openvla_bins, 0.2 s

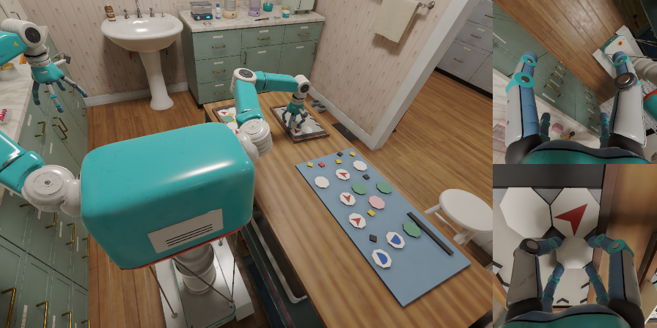R 237 -214 1215, -6 68 73, -90 -35 25, 55, tips 0 -34 123, 34 0 123, 0 34 123, -34 0 123. L -659 -235 833, -6 68 73, 91 -27 32, 126, tips 0 73 123, 73 0 123, 0 -73 123, -73 0 123. Base. Camera 768, 6 -67 -74

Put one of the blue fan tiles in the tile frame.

131 123 117 128 127 127 111 128 128 128 128 128 128 128 128 128 128 128 128 128 128 128 128 128 128 255 128 128 128 128 128 128 128 128 128 128 128 128 128 128 128
